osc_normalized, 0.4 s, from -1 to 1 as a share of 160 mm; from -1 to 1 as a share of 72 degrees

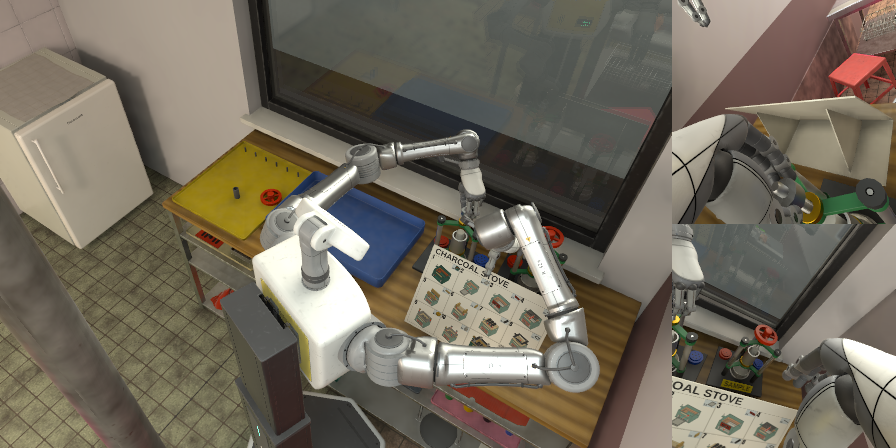R 533 -177 1255, 0 0 -100, 100 0 0, 104, tips 9 -10 133, 25 112 135, 6 113 135, -11 113 131. L 730 117 1078, 1 -2 -100, 36 93 -1, 23, tips 15 -31 133, 25 -71 135, 7 -71 135, -11 -45 61. Base. Camera -354 -675 2407, 39 55 -74, 82 -58 -1

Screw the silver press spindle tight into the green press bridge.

[0.002, -0.012, -0.002, 0.000, 0.000, 0.000, -1.00, 0.000, 0.000, 0.000, 0.000, 0.000, 0.000, 0.000, 0.000, 0.000, 0.000, 0.000, 0.000, 0.003, -0.010, -0.001, 0.000, -0.001, -0.039, 0.50, 0.000, 0.064, 0.016, 0.005, -0.036, 0.008, 0.001, -0.026, 0.007, 0.000, 0.000, 0.000, 0.000, 0.000, 0.001]
